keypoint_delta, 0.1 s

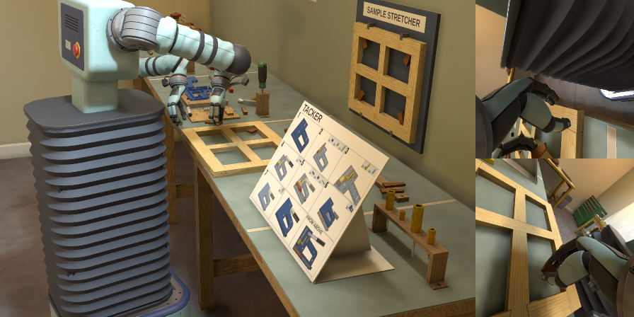R -66 629 1893, 2 100 -4, -38 -3 -92, 17, tips 13 23 104, 17 53 105, 3 52 105. L -197 634 1926, 32 94 -6, 32 -5 95, 38, tips 13 -14 105, 18 -64 105, 3 -65 105. Base. Camera 693, 0 37 93, 100 0 0

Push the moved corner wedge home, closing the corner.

R491510490491500488509501513t502516495i500489496m500494498 L500500500502499505499499496t500500500i500500500m500501500 B500500500
